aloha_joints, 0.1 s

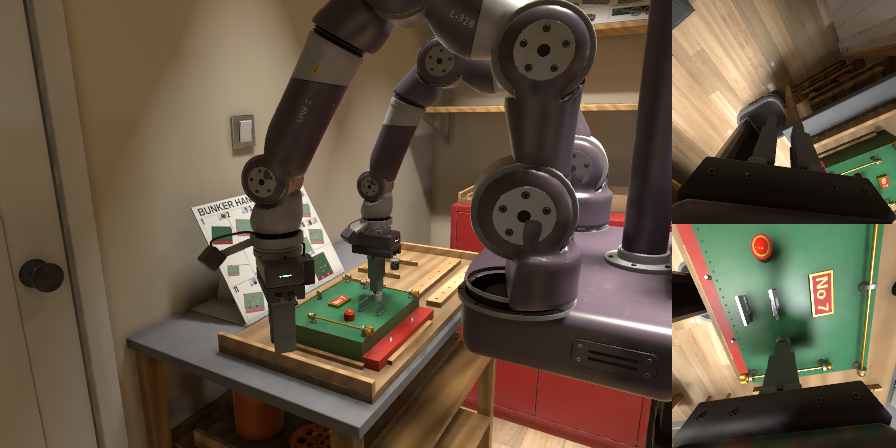R joints -7 26 38 92 0 24 97, 426 -145 102, 0 0 -100, 100 1 0, 0. L joints 16 -3 49 103 0 30 -147, 347 273 179, 0 0 -100, 76 -64 0, 22. Torso joints 775. Base. Camera -58 747 494, 53 -81 -24, -84 -54 -3
[0.286, -0.051, 0.863, 1.805, 0.001, 0.525, -2.558, 0.23, -0.122, 0.445, 0.668, 1.614, -0.004, 0.417, 1.690, 0.00, 0.775, 0.000, 0.000, 0.000]

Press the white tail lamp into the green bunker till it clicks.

[0.286, -0.052, 0.864, 1.806, 0.001, 0.524, -2.558, 0.23, -0.121, 0.433, 0.662, 1.619, -0.005, 0.429, 1.690, 0.01, 0.775, 0.000, 0.000, 0.000]
